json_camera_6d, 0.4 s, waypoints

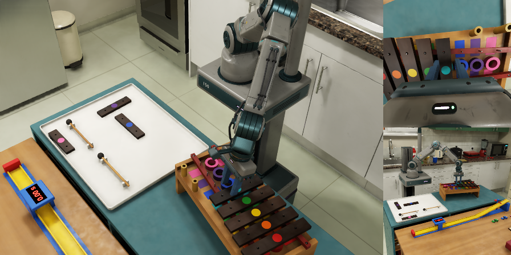R 111 170 1272, -18 78 60, -48 -60 64, 39. Base. Camera 1181, 0 -73 -68
{"arm": {"position": [0.111, 0.170, 1.272], "rotation": [-0.859, 0.176, -0.482, -0.482, -0.598, 0.640], "gripper": 0.039}, "base": [0.000, 0.000, 0.000]}

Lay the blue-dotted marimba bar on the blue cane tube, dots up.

{"arm": {"position": [0.028, 0.089, 1.337], "rotation": [-0.962, -0.018, -0.272, -0.189, -0.674, 0.714], "gripper": 0.050}, "base": [0.000, 0.000, 0.000]}
